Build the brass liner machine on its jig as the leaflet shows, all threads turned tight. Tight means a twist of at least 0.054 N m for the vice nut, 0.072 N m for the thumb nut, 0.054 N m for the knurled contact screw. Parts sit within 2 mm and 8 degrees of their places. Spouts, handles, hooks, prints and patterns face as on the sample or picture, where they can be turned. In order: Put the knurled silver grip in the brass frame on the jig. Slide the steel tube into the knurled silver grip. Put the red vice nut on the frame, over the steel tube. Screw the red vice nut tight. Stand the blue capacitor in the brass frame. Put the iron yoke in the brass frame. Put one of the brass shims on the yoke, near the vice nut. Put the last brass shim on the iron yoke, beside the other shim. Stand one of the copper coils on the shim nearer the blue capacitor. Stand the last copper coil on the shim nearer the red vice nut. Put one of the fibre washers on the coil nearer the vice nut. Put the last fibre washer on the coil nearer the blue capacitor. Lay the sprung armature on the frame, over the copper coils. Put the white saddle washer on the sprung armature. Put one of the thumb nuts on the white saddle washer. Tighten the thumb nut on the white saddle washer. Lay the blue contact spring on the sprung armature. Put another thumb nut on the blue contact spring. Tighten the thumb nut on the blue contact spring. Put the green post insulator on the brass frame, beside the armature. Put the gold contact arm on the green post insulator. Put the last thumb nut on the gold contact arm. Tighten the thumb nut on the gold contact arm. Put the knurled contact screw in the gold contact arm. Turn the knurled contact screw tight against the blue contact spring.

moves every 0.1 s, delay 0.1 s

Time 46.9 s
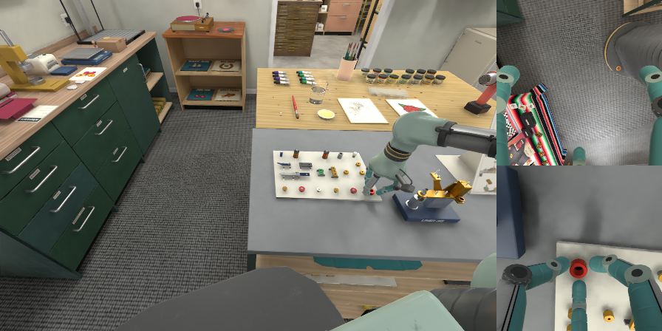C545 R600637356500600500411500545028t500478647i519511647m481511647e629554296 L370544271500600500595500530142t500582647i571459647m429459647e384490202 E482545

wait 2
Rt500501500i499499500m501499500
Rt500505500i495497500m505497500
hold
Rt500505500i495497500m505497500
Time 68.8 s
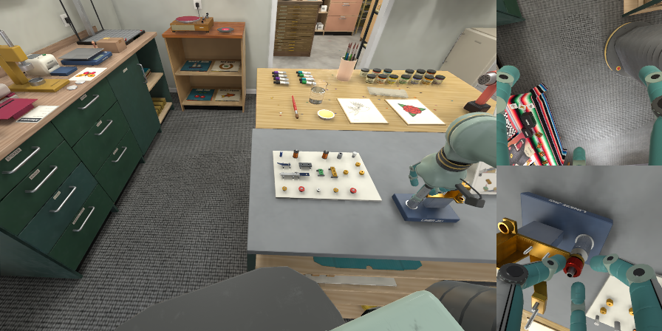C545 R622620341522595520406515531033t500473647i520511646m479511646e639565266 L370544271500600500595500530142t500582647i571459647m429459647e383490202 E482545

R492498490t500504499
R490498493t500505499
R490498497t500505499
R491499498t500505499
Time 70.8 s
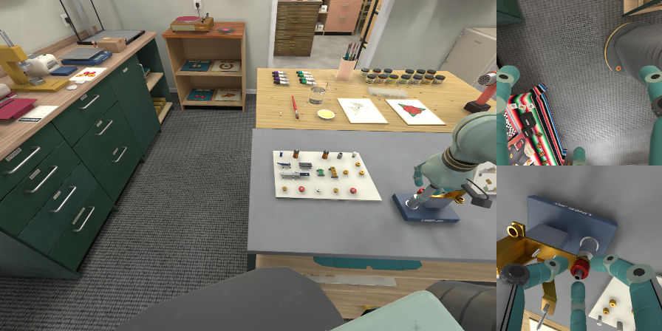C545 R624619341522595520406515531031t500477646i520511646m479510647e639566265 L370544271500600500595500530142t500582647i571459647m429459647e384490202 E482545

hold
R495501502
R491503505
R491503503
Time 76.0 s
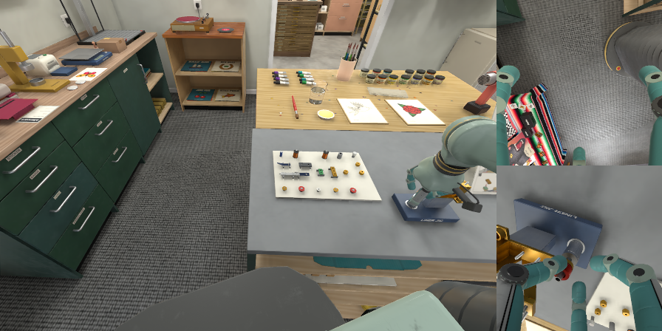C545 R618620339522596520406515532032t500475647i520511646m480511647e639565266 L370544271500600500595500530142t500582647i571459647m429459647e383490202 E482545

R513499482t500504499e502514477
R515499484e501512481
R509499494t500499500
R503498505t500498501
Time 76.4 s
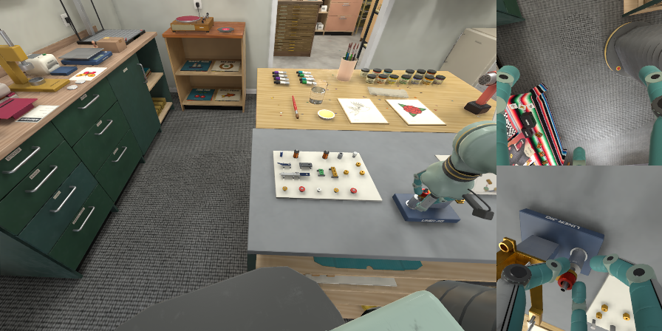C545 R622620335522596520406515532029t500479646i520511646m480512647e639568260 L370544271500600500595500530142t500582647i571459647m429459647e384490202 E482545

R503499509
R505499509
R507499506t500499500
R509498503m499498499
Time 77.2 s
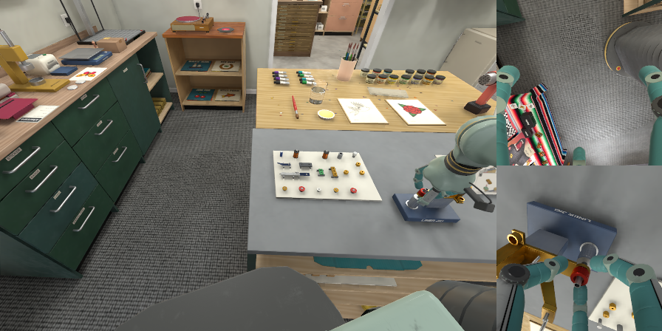C545 R625620340522596520406515532032t500476647i520511646m478513647e639567263 L370544271500600500595500530142t500582647i571459647m429459647e384490202 E482545

R497496504m501499500
Rm501501500
hold
hold
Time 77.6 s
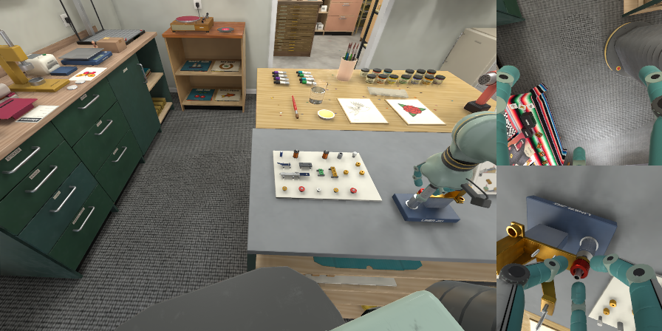C545 R624619341522596520406515532031t500476647i520511646m479511646e639565265 L370544271500600500595500530142t500582647i571459647m429459647e384490202 E482545

hold
Rt500504499i495498499m504498499
R500499499500497500500t500502500i499500500m501499500
R500500498500486500500t500503499i496498499m503498499e500509493
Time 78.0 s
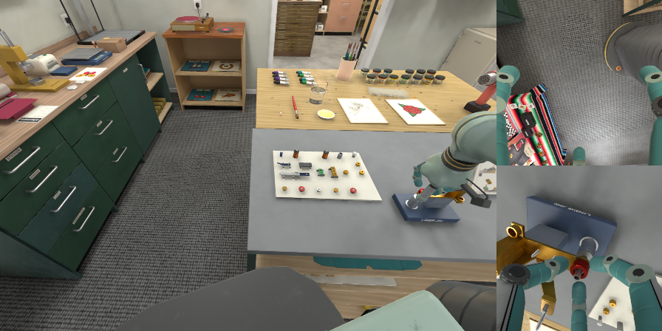C545 R624619341522596520406515531026t500479646i518510646m481511646e639566265 L370544271500600500595500530142t500582647i571459647m429459647e384490202 E482545

R501500498500473500500t500499501i501501501m500500501
R501500497500464500500
R501499498501462500500m499501501e499517483
R501499498501473500500i501500500
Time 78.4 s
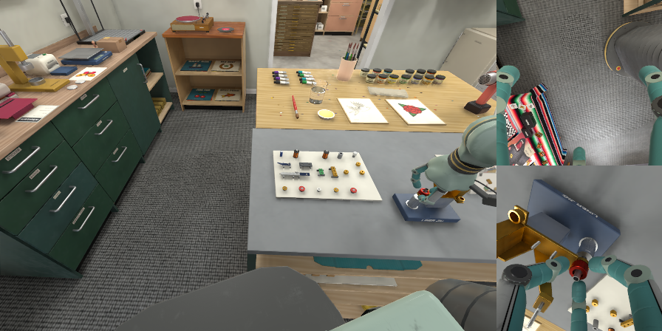C545 R624619341515596525401515502027t500478647i519511647m481510647e639569261 L370544271500600500595500530142t500582647i571459647m429459647e384490202 E482545

R500499499
R500499499500496500500
hold
hold
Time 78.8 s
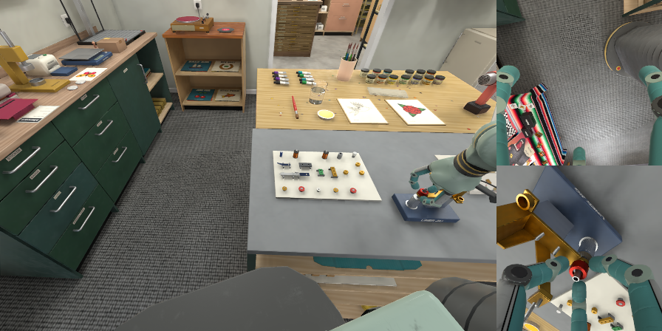C545 R624620341510595528402515484028t500478647i519511647m481511647e639573258 L370544271500600500595500530142t500582647i571459647m429459647e383490202 E482545

Rt500505500i496498500m504498500
Rt500506500m505497500
Rt500506500i495498500
Rt500501500i495497500m505497500
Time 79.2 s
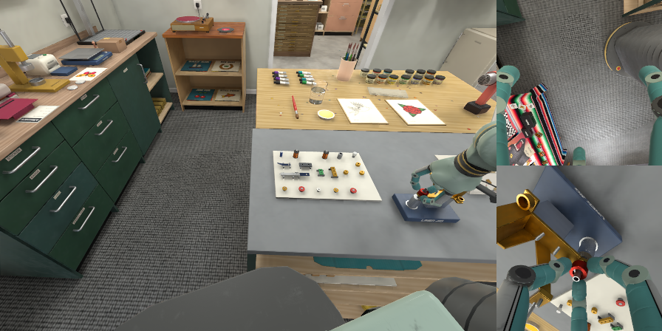C545 R624620341510595528402515484020t500482648i516509647m485509647e639573258 L370544271500600500595500530142t500582647i571459647m429459647e383490202 E482545

Rt500501499i498499500m501500500
Rt500507497i494496497m507496497
Rt500513495i488493493m512493493
Rt500516493i484491490m517490490
R499498499500502500500
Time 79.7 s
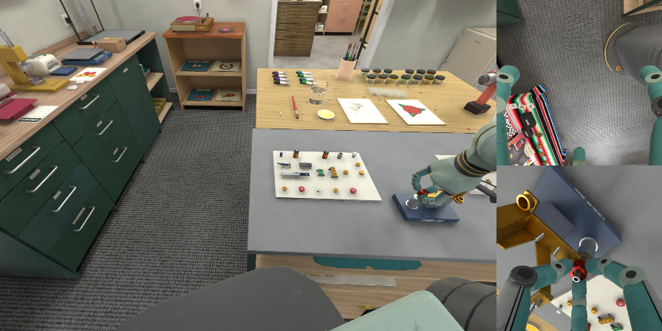C545 R624620341510596528402515484017t500483647i514508647m486508647e639573258 L370544271500600500595500530142t500582647i571459647m429459647e383490202 E482545

R499498499500510500500m516490490
R499498500500520500500
R499498500500528500500e501487513
R499498500500529500500
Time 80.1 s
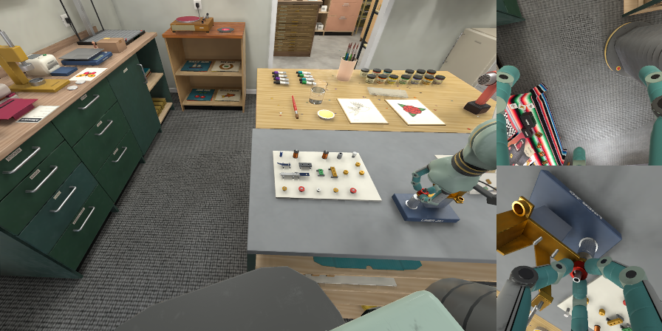C545 R624620341515596525401514502016t500484647i514507646m487509646e639569260 L370544271500600500595500530142t500582647i571459647m429459647e383490202 E482545

R499498499500521500500
R499498499i484493491m514488491
hold
hold
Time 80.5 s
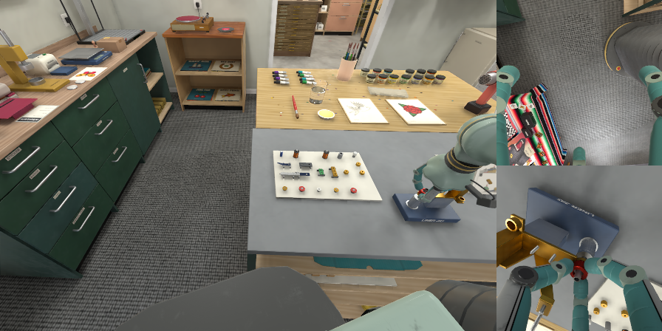C545 R624619341519596522403514520016t500484647i515507646m488509646e639567263 L370544271500600500595500530142t500582647i571459647m429459647e384490202 E482545

Ri483493491m512487491
R500498499501503500500
R499498499500513500500
R499498499500523500500e499492513
R499498499500521499500
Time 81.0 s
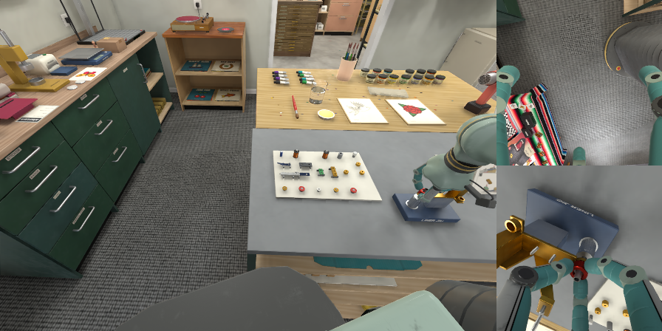C545 R624619341519596522404514524016t500484647i515507646m488509646e639566263 L370544271500600500595500530142t500582647i571459647m429459647e384490202 E482545

hold
Ri483495492m511486492
hold
Rm511485492
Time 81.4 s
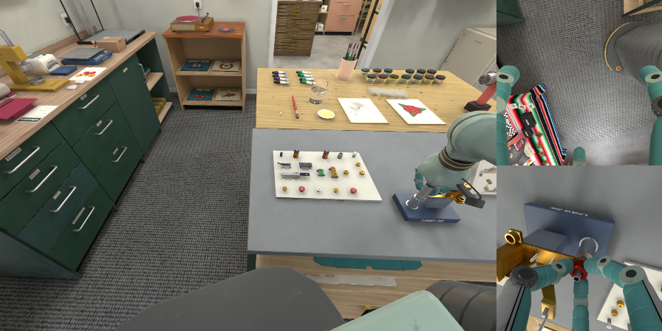C545 R624619341524596517410515541015t500484647i514507646m488509646e639565266 L370544271500600500595500530142t500582647i571459647m429459647e384490202 E482545

Rt500511495i488496494m509488494
Rt500504498i496498498m503496498
Rt500499500i501499500m500501500
Rt500498500i502500500m499501500
Rt500497500i503501500m497501500
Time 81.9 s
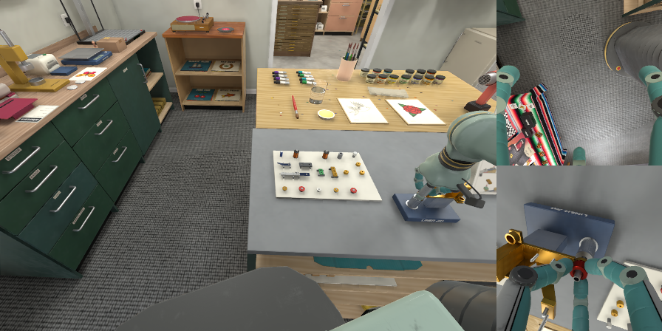C545 R624619341524596518410515541019t500482647i515508646m487511647e639565266 L370544271500600500595500530142t500582647i571459647m429459647e384490202 E482545

Rt500496500i504502500m497501500
Rt500496499i504503500m495501499
Rt500498499i502502500m496500499
Rm497500500
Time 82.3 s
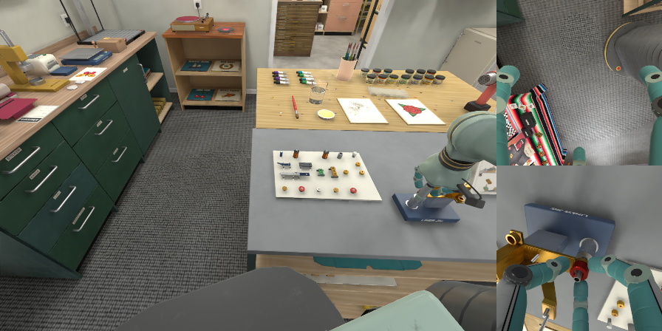C545 R624619341524596518410515541027t500478647i519510646m483512646e639565267 L370544271500600500595500530142t500582647i571459647m429459647e384490202 E482545

hold
R500497499500501501500
R500492500498503503500m500499500
R500485500496506507500
R499476498492506511500
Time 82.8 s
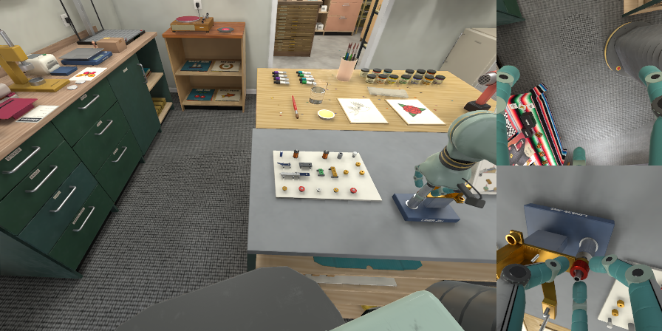C545 R624618341522596516411513543028t500478646i519511646m481511646e639564268 L370544271500600500595500530142t500582647i571459647m429459647e384490202 E482545

R496471495490503515500
R494472493489501516500
R493477492491500514500
R495486494494500509500
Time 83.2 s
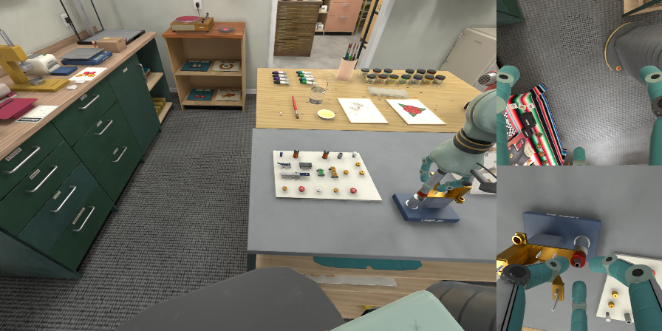C545 R623610340506600504411503546028t500478646i519511646m481511646e638561270 L370544271500600500595500530142t500582647i571459647m429459647e384490202 E482545

hold
hold
hold
R490500504500503500500t500504500i497499500m503498500
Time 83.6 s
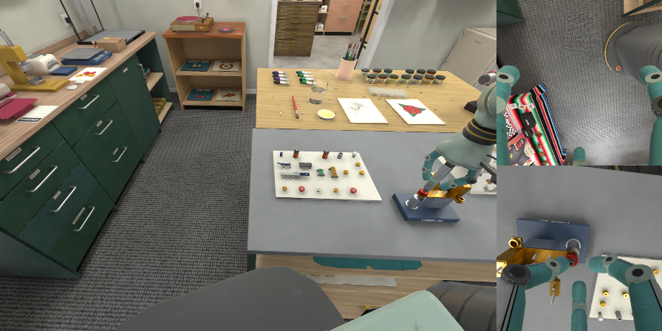C545 R621608339500600501411500546028t500478646i519511646m481511646e638560271 L370544271500600500595500530142t500582647i571459647m429459647e384490202 E482545

R480501512500507500500i496498500m504498500
R464502523500512500500t500502500i499499500m501499500
R453502531500516500500t500503499i496497498m505497498
R445503536500519500500t500501500i499499500m501499500
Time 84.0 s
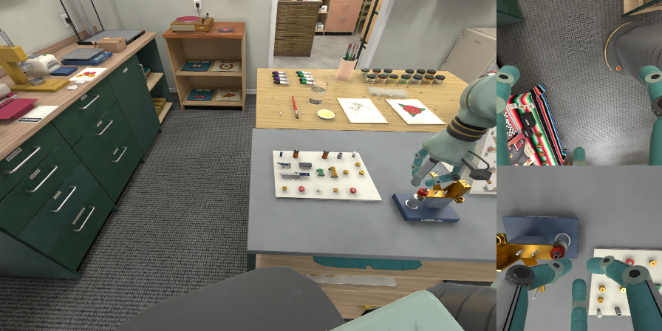C545 R612609346500600500417500556021t500481646i516509646m484509646e636557280 L370544271500600500595500530142t500582647i571459647m429459647e383490202 E482545

R441503538500520500500t500504498i495498498m505497498
R441504539500521500500t500508497i490495496m509495496e471478554
R441503538500521500500t500500501i501501501m499501501
R442503538501521501500t500500501i499500500m501500500
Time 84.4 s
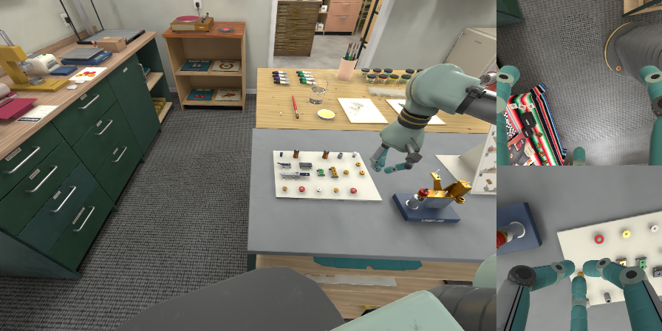C545 R594610357501600499431501572008t500487644i510506643m490505644e630552294 L370544271500600500595500530142t500582647i571459647m429459647e384490202 E482545

R442504538501520501500t500495502i506503503m494503503
R442507538501520501500
R442509538501520500500
R442510538500521500500
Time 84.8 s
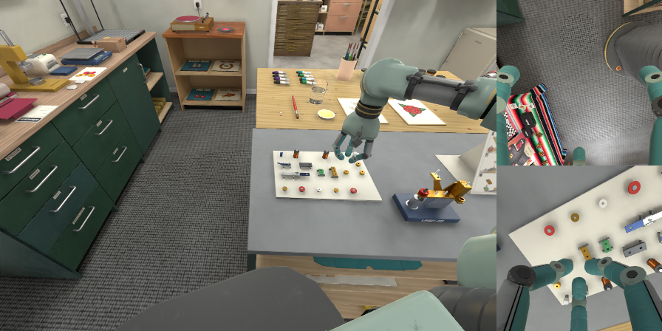C545 R574612371500600500451500587018t500483646i514508646m486508646e616546312 L370544271500600500595500530142t500582647i571459647m429459647e384490202 E482545

R442511538501521500500
R442511538501521500500
R442512538501520500500e434502537
R443511538501520500500
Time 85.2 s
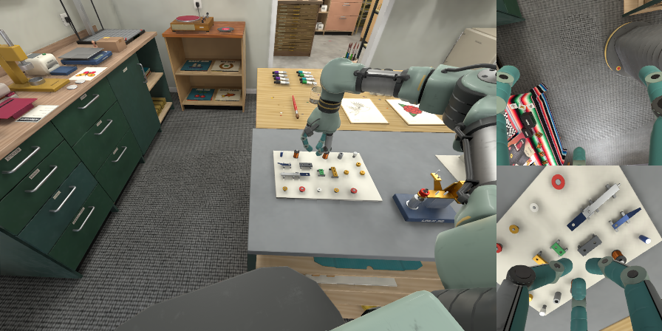C545 R552617387500600499477501597019t500482646i515509646m485508647e592545330 L370544271500600500595500530142t500582647i571459647m429459647e384490201 E482545

R445512537501519500500
R452514531501517501500
R463518523501513501500
R479519513501508500500
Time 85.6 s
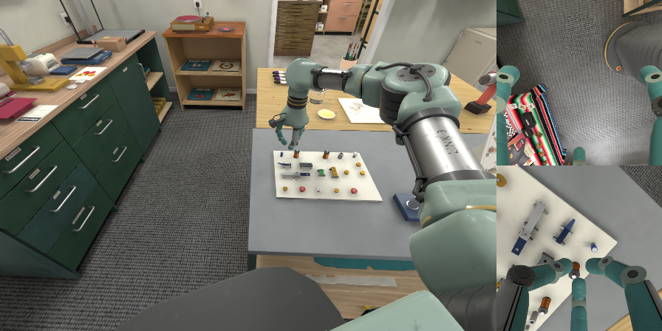C545 R535623399500600499498501600019t500482646i515509646m485508647e570549339 L370544270500600500595500530142t500582647i571459647m429459647e385490201 E482545

R491519505
R499512501
hold
R502500499
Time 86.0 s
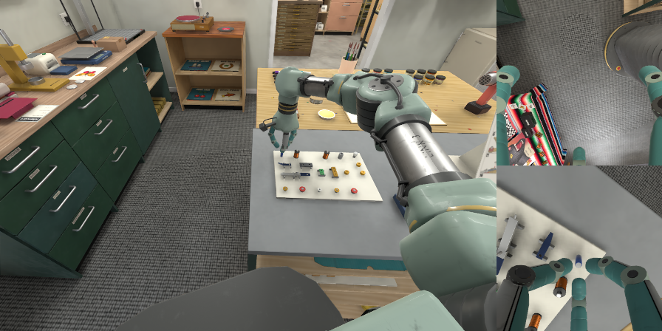C545 R532628400500600500501500600019t500482646i515509646m485508647e565553340 L370544270500600500595500530142t500582647i571459647m429459647e384490201 E482545

hold
hold
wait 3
R502498498
hold
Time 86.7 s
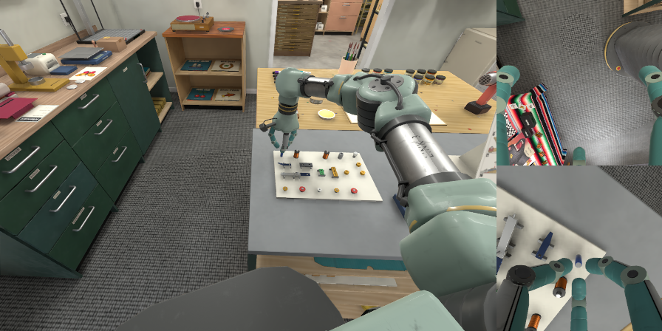C545 R532628400500600500501500600019t500482646i515509646m485508647e566553340 L370544270500600500595500530142t500582647i571459647m429459647e384490201 E482545

hold
R501499499
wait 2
R501501499
R502503499500500501500
